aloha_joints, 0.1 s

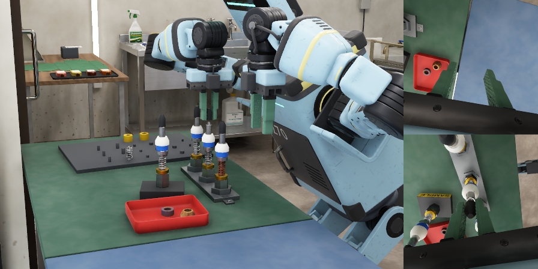R joints 136 13 -74 112 -69 102 -162, 349 -1 193, 0 0 -100, -100 7 0, 17. L joints 155 69 -86 123 121 -113 60, 354 323 242, 0 1 -100, 1 100 1, 46. Torso joints 353. Base. Camera 882 1385 531, -34 -91 -25, -94 35 1
[2.702, 1.200, -1.495, 2.142, 2.114, -1.967, 1.051, 0.41, 2.367, 0.222, -1.285, 1.951, -1.201, 1.784, -2.833, 0.15, 0.353, 0.000, 0.000, 0.000]

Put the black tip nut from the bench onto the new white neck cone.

[2.704, 1.198, -1.493, 2.140, 2.116, -1.969, 1.051, 0.41, 2.369, 0.228, -1.310, 1.964, -1.209, 1.759, -2.835, 0.00, 0.351, 0.000, 0.000, 0.000]
